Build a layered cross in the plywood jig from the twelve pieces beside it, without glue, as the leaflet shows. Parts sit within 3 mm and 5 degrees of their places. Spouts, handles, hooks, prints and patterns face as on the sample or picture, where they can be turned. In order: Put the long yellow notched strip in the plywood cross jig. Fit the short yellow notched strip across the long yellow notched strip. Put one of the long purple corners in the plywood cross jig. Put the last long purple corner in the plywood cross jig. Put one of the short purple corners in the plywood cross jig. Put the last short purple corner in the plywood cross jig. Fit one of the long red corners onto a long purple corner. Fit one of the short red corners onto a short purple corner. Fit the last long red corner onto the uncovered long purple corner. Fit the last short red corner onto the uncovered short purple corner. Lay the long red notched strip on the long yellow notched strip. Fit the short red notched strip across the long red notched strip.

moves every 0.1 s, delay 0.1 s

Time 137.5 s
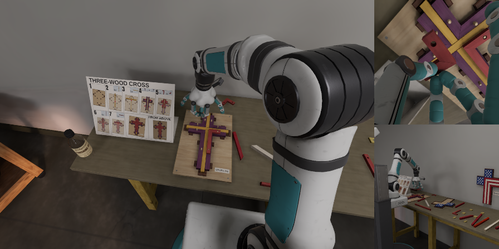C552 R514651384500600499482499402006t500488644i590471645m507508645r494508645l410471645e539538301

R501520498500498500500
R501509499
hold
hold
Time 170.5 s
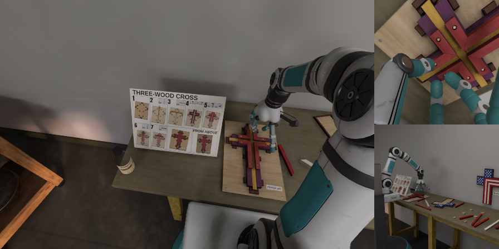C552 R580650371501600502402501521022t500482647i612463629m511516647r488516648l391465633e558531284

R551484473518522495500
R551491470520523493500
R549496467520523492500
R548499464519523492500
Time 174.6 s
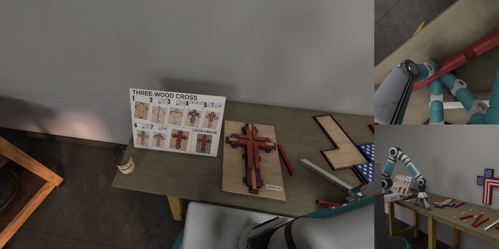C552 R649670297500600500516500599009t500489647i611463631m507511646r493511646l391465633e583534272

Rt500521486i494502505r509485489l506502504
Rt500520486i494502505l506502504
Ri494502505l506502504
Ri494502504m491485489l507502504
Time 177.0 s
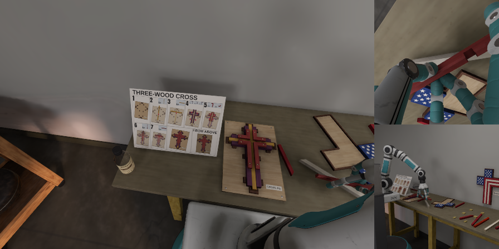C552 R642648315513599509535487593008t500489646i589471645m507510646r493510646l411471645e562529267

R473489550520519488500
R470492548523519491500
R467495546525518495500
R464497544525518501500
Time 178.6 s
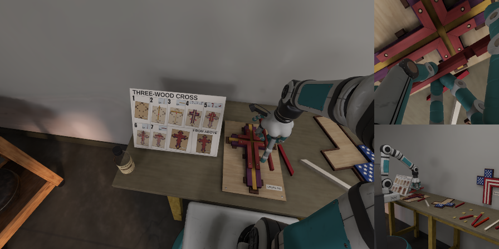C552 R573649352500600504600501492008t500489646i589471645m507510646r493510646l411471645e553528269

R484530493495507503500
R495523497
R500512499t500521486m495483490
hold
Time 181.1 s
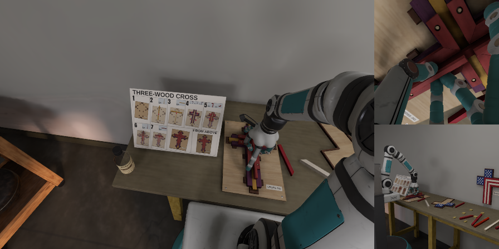C552 R569662350497600501599503486007t500489646i589471645m507510646r493510646l411471645e555529277

R500500499t500522485r504483490
Rt500520487m494487492r506487492
Rt500509495m498493497r502493497
Rt500499500m500499500r500499500
Rm501500500r499500500
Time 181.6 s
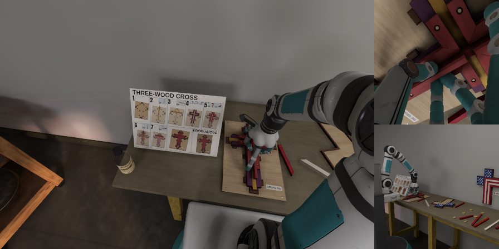C552 R569662350497600501599503486009t500488647i589471645m507510646r493510646l411471645e555529277

Rm501500500r499501500
Rt500500499m501501499r499501499
Rt500499499m502502499r499502499
Rt500498500r498501500
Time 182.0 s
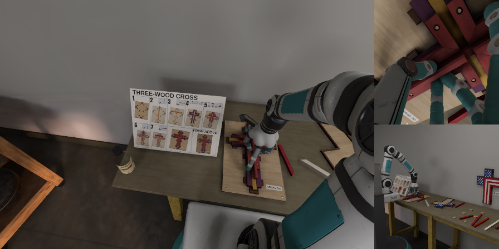C552 R569662350497600501599503486012t500486646i589471645m508512646r492512646l411471645e555529277

hold
hold
R501491499m499499500r499501500
R501480499
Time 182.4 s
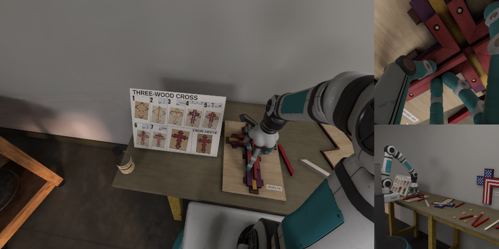C552 R569661350497600501599503486015t500485647i589471645m509513645r491512646l411471645e555529276

R500465499t500499500i510497495m500500501l490497495
R500453499t500497500i513496492m502502501r499502501l485495491
R500444500t500495500i513496492m503504501r498503501l486495491
R500441504501498500500t500496500i513496491l489496492
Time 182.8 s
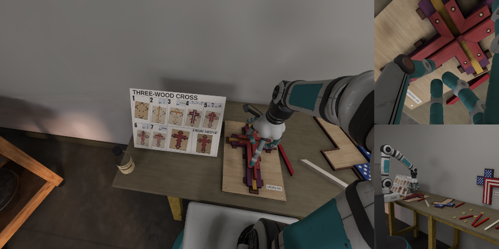C552 R569642350497600502599503486019t500482647i600467639m510514646r490514646l398467638e552528264

R498444515504494499500i511497492l490497492
R495450527508490498500i508497493l493498494
R492461538514485496500
R491471545520482495500i502499497l498499498
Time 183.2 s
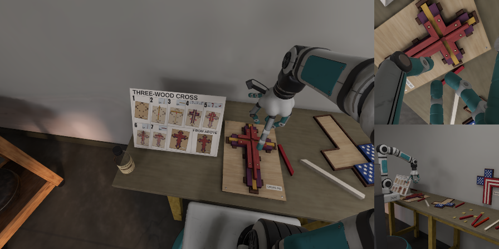C552 R567621361500599514600500501023t500480647i610464632m512516647r489516646l389464631e551528257

R489480546524482493500i504499497
R487486545525482492500i503499498
R484491545525481491500i503499497l499500499
R480494546524480490500
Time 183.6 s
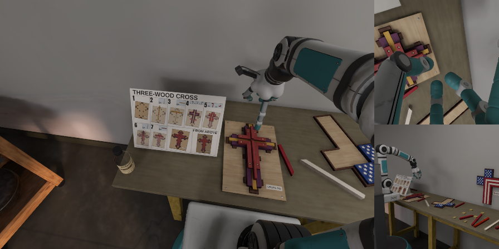C552 R560614382502588547595484526024t500480647i612463630m512516647r489516646l388463630e551528256

R474496547519479490500
R468498547512478489500
R462500545502477489500
R457503541493477489500
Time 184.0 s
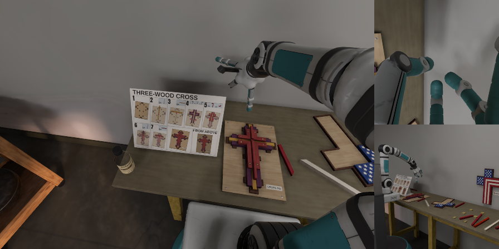C552 R546612403497579561579464550024t500480647i611464631m512516647r489516646l387464629e551528269

R455505535485478490500
R455506529480480491500
R457508523478481492500
R459510519478482493500
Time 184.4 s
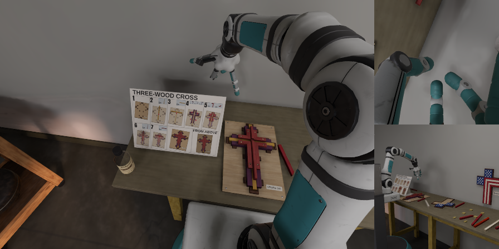C552 R527615415494593536553473580024t500480647i611464631m512516647r489516646l387464629e546535294

R461513516480484494500
R462516514483485495500
R464522512485485495500
R467534510488486496500
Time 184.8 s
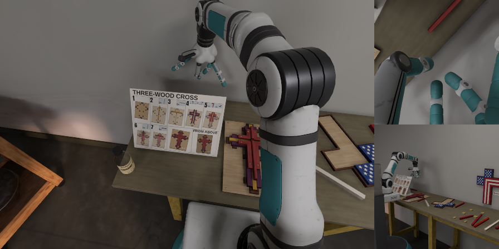C552 R510623420498600508530493595024t500480647i611464631m512516647r489516646l387464629e537550317

R473546508492489498500
R484554504
R495557501500498500500
R500554499
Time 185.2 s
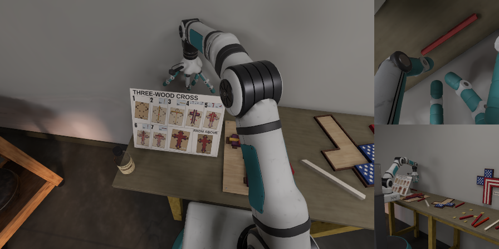C552 R502646423500600500520500598024t500480647i611464631m512516647r489516646l387464629e531562327

R501548499
R501536499
R501523499
R501509499
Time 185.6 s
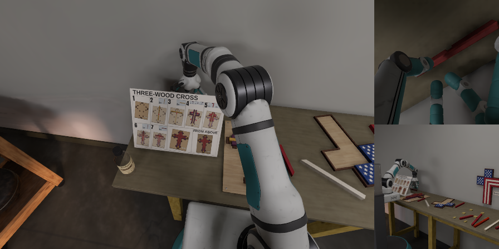C552 R502663423500600500520500598024t500480647i611464631m512516647r489516646l387464629e530566330

hold
hold
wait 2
R501504500
R502510500500501500500
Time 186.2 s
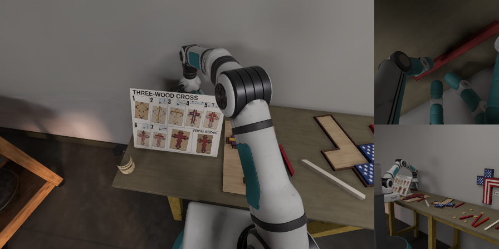C552 R502664423500600500520500598024t500480647i611464631m512516647r489516646l387464629e530567330

R502512500
R501510499
R500507499
R500504499
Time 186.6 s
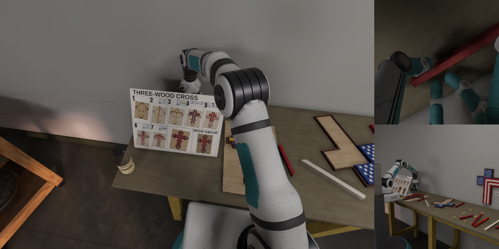C552 R503669423500600500521500598024t500480647i611464631m512516647r489516646l387464629e530569332

hold
R501499499
Rt500502500m499499500r501499500
Rt500505500m497496500r503496500
Rt500505500
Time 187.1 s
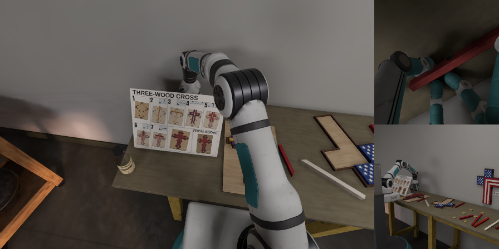C552 R502670423500600500521500598022t500481647i611464631m511515647r489515646l387464629e530569332

Rt500505500m497496500r503496500
Rt500505500m497496500r503496500
Rt500505500m497496500r503496500
Rt500500499m497495500r500499500
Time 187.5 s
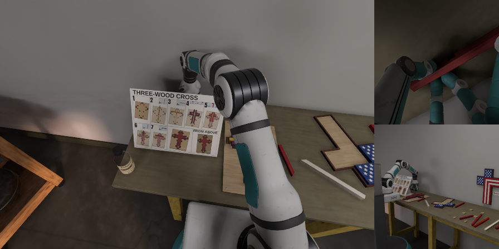C552 R502670423500600500521500598012t500487647i611464631m508511647r492511647l387464629e530569332

Rt500508495i501500499m496494495r504494495l502500502
Rt500516490i498501502m492489491r508488491l506502505
Rt500522485i495502504m490485487r511484487
Rt500521486i493502506r510485489l506502505
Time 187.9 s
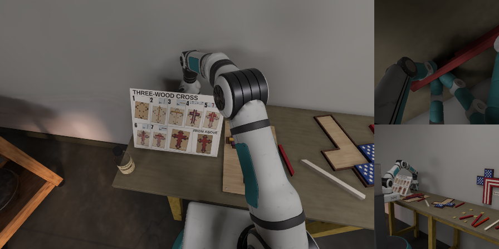C552 R502670423500600500521500598008t500488646i610464632m507510646r493510646l391464632e530569332

Ri494502505l506502505
Ri494502505l506502505
Rl506502504
Rl506502504
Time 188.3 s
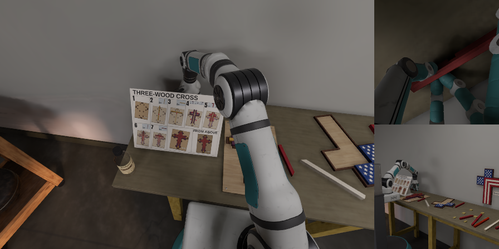C552 R502670423500600500521500598007t500488646i602467638m506509646r494510646l398467638e530569332

Rl507502504
Rl507502504
R501498499
R501496499l505502502
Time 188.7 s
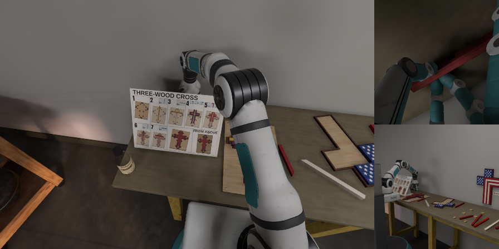C552 R502670423500600500521500598007t500488646i601467640m506509646r494510646l406469643e530569332

R501492499
R501487499m491485489l503501502
R505478498
R513468497
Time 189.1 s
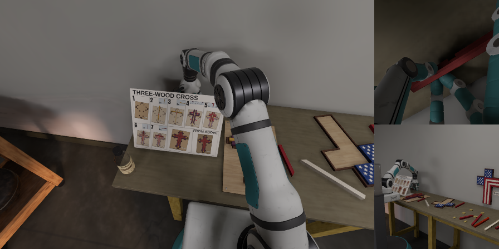C552 R503666423500600500521500598007t500488646i601467640m506509646r494510646l410471645e531567330

R527466494501500501500
R542473491504500501500
R552482489506499501500
R556487489507499501500i499500501r508485490l499500499
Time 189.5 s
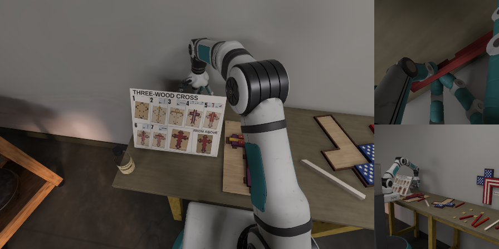C552 R516654421499600504521496598007t500488646i601467640m506509646r494510646l410471646e539555323

R557490488508500500500
R556492487509500500500
R556494485510500499500l501500500
R556496484510500498500
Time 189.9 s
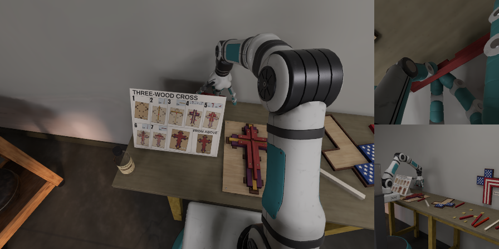C552 R540650416498599517520484597007t500488646i598468641m506509646r494509646l410471645e549544312

R556497483510500497500
R555498481510500496500
R553499478509500496500
R551499474507500495500
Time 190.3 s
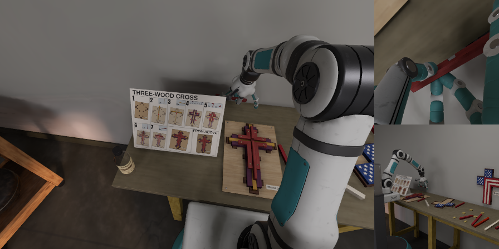C552 R564650410502595532519468593007t500488646i598468641m506509646r494509646l411471645e556538301

R548499469503500495500
R542499462498500496500
R530499455492499499500m492484489r508484490
R515499449486499502500
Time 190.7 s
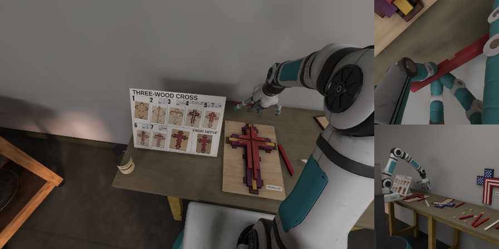C552 R584650396507594534516466592007t500488646i598468641m506509646r494509646l411471645e559534291

R500499446482499503500
R488499446481499504500
R482503451483499505500
R480511457487499504500
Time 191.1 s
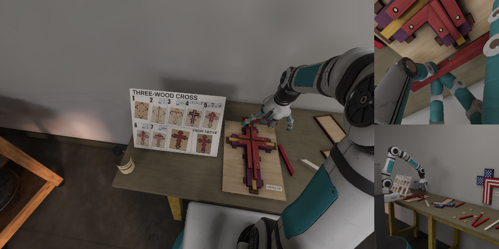C552 R583650373502599510516490598007t500488646i598468641m507509646r494509646l411471645e558531284

R484517469492500502500
R492519485
R498515495
hold
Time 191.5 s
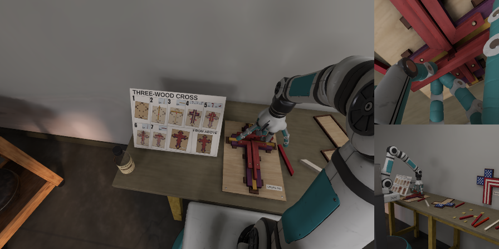C552 R578657362499600501516499599007t500488646i598468641m507509646r494509646l411471645e558531285

hold
hold
hold
R500501500500499500500
R500504501
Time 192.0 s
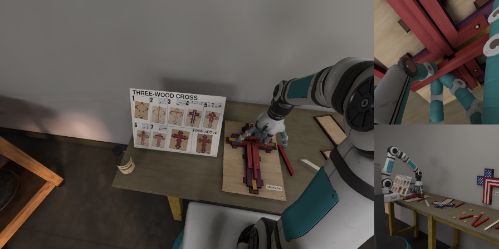C552 R578658362499600501515500599007t500488646i598468641m507509646r494509646l411471645e558531285

R501505500501500500500
R501504499
R501503499
R500503499m493484489r507484489
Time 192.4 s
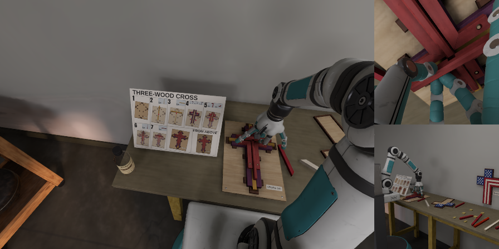C552 R578660362499600501515499599007t500488646i598468641m506509646r494509646l411471645e558532286

R500503499
R500504499
R500504499
R500505499
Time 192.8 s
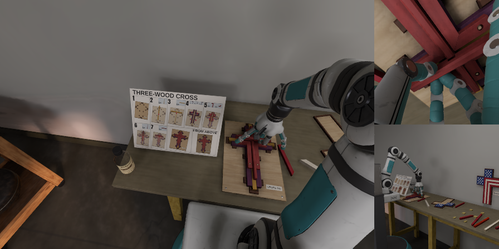C552 R578661362499600502515499599007t500488646i598468641m507509646r494509646l411471645e558532287

hold
hold
R501501499498500500500
R500498499496500501500r506485491
